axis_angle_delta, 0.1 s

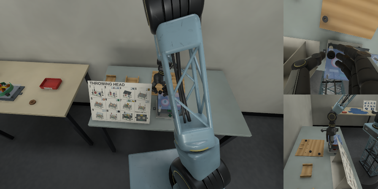R 609 -13 973, 0 0 -100, -10 -100 0, 33, tips 0 -29 176, 30 27 178, 0 27 178, -30 27 178. Base. Camera 15 194 1713, 61 -8 -79, -12 -99 0

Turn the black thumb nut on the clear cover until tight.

position: 0.0 0.0 0.1; rotation: 0.02 0.00 1.00 2.4; gripper: 3.3; thumb: 0.0 0.0 0.0; index: 0.0 0.0 0.0; middle: 0.0 0.0 -0.1; ring: 0.0 -0.1 0.0
base: 0.0 0.0 0.0
